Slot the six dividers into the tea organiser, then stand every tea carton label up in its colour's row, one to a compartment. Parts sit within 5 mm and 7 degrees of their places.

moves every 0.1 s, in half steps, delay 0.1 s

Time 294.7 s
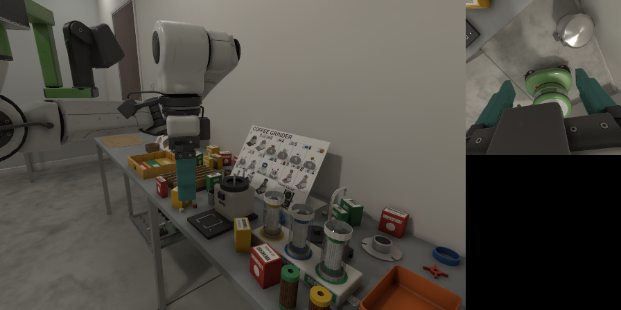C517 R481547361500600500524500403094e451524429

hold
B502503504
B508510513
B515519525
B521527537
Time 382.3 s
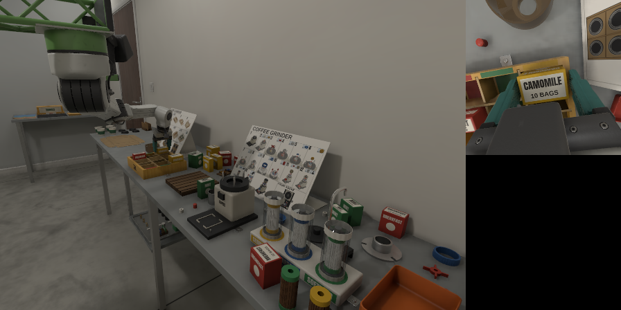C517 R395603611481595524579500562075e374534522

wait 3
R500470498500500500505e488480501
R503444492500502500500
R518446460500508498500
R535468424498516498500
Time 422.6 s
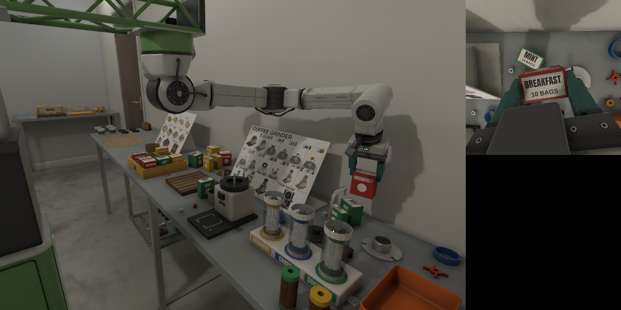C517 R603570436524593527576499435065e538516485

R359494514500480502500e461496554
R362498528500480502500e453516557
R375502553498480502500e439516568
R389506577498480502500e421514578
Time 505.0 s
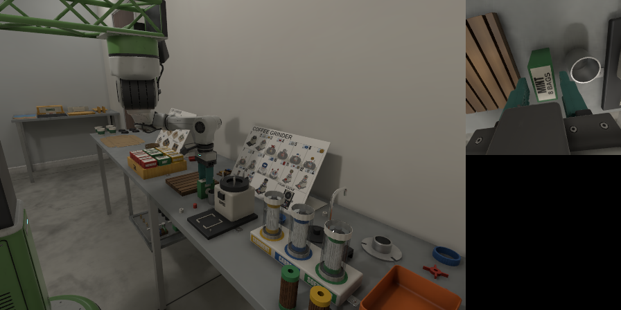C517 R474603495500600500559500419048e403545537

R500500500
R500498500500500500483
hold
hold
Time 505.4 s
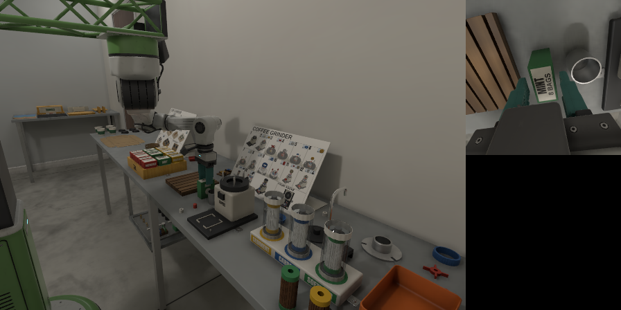C517 R474603495500600500559500419048e403545537

hold
hold
hold
hold
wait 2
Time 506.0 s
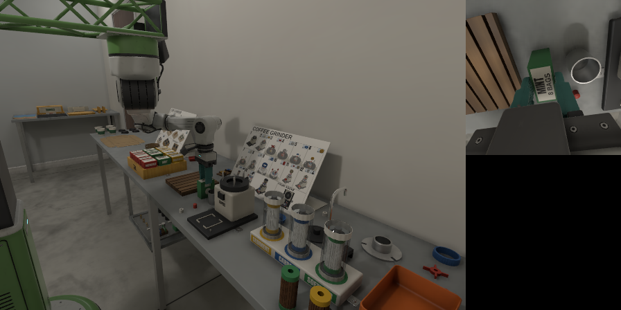C517 R474603495500600500559500419034e403545537

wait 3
R500474500500500500497
R500446500
R498418500e516452522
R494402505e515414533
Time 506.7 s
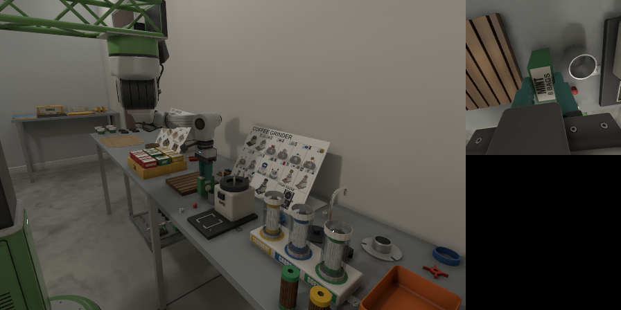C517 R474597495500600500559500419033e404543538

R480402520e482404524
R460416540e436422498
R438448565500498500500e384448469
R422478582
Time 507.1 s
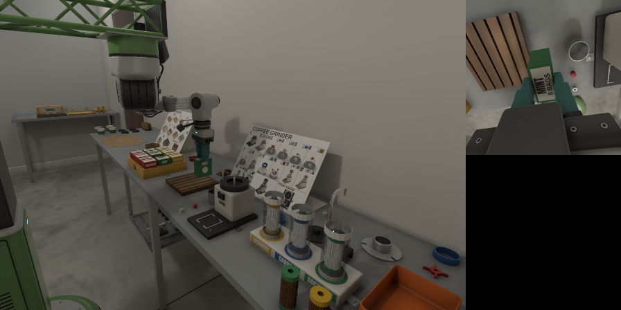C517 R470578499500600500559500419033e400526542

R413496591
R411498593500498500500
R411500593
R411500593e416482424
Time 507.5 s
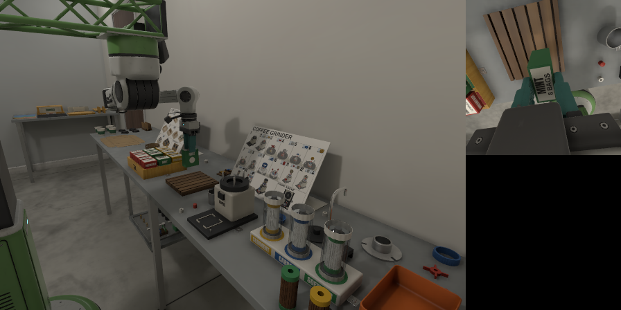C517 R453575518500600500560500420033e371522527

R413500591e433482432
R413498591e446484441
R413500593e459488452
R411500593500498500500e472494463
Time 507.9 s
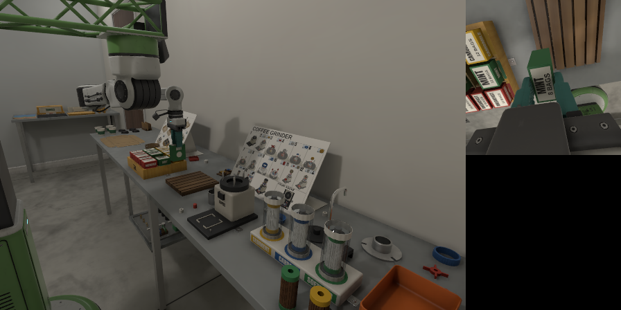C517 R435575537500600500561500420033e356519513

R413498591e481492474
R413498591e488494483
R416500589502500502500e495492494
R422502582e498494498
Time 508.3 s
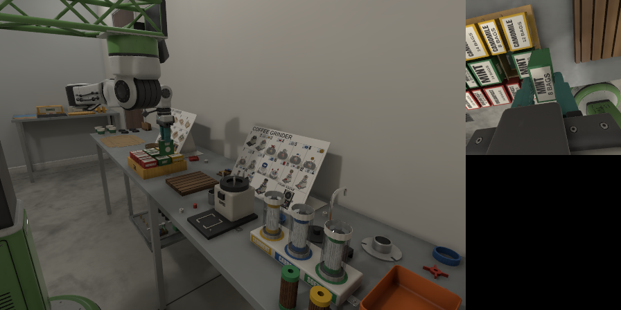C517 R416575557501600499561499421033e351517507

R442510562e502500504
R466518538
R486516518
hold
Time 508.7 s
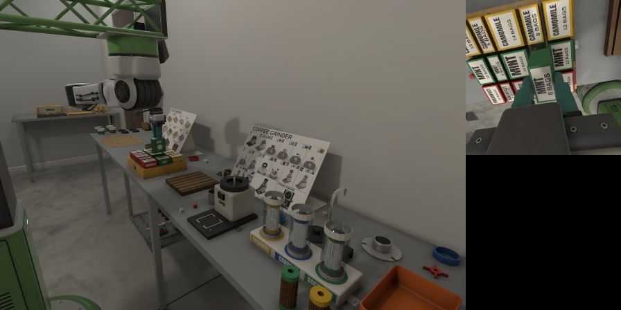C517 R403577571500600500561500421033e351517507

R502500500500498500500
hold
hold
R502524500
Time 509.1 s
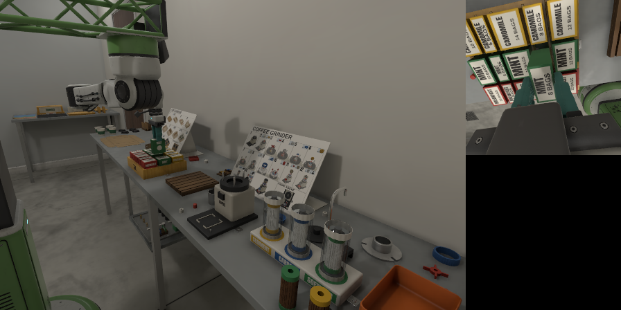C517 R403578572500600500562500422033e351518507

R502548500
R502556500
R500548500
R500548500e504522500
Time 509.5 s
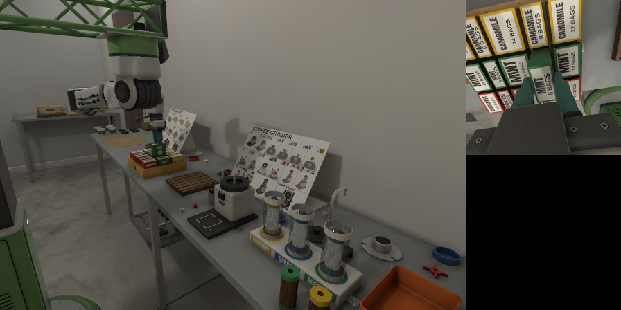C517 R403586572500600500562500422033e352522507

R500548500e504520500
R502542500
R500534500
R500520500
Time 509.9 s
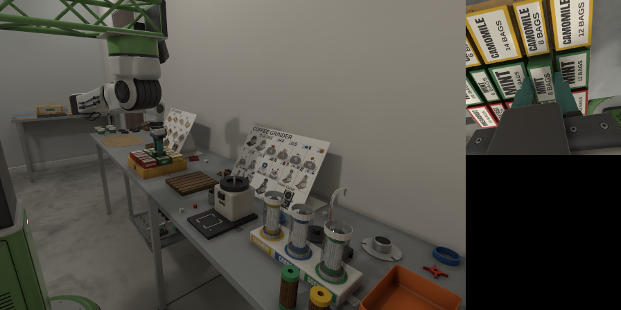C517 R403596572500600500562500422033e353527507

hold
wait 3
R500498498
hold
hold
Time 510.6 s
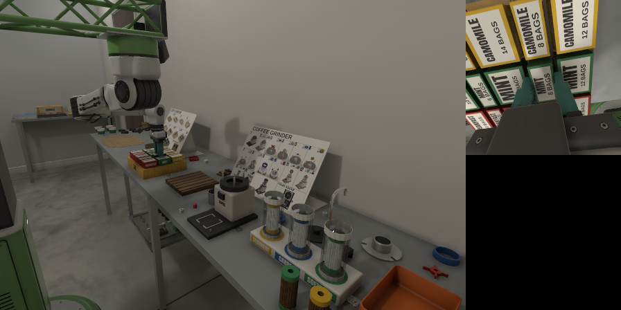C517 R403598571500600500562500422033e353529507

R500498500
hold
hold
R500500500500500500510
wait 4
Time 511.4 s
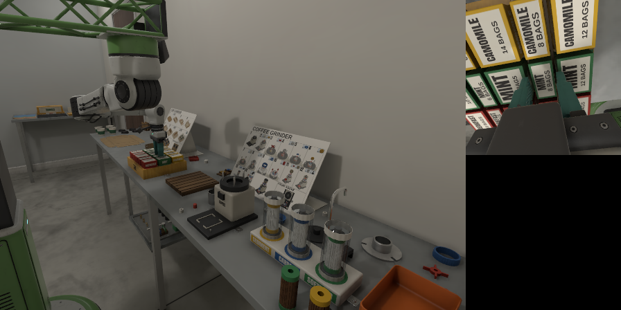C517 R403598572500600500562500422043e353529507

hold
R500474498
R500448498
R493424495
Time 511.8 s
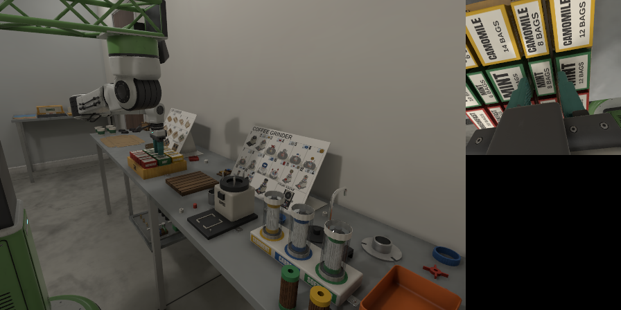C517 R403595571500600500562500421043e353528507

R487412489e483450488
R467414475e471446467
R452432461
R450460459
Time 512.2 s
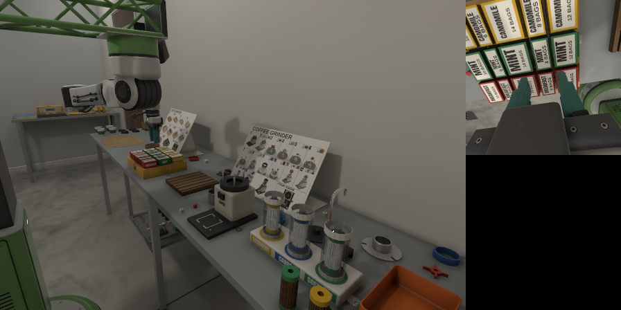C517 R398578568500600500562500422043e349518504

R460482466
R478496482
hold
hold
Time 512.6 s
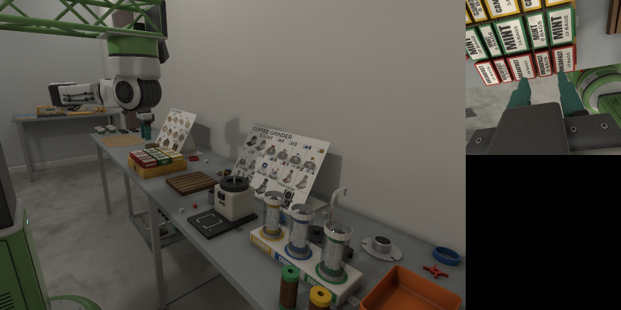C517 R391574562500600500562500422043e344516495

hold
R500500498
hold
hold
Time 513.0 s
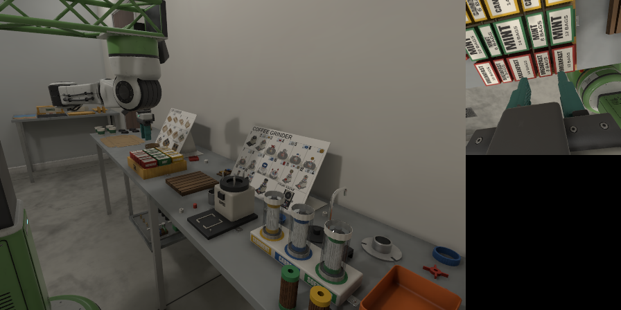C517 R391574562500600500562500422043e344516495

hold
hold
hold
hold
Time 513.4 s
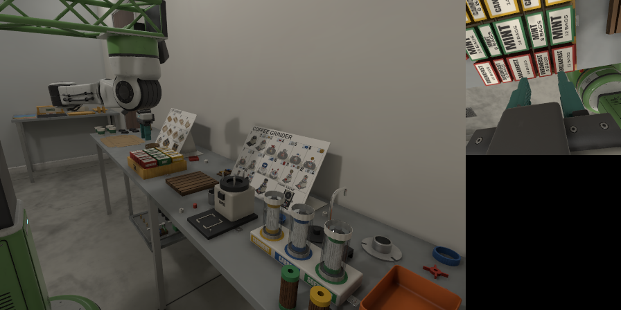C517 R391574562500600500562500422043e344516495

done
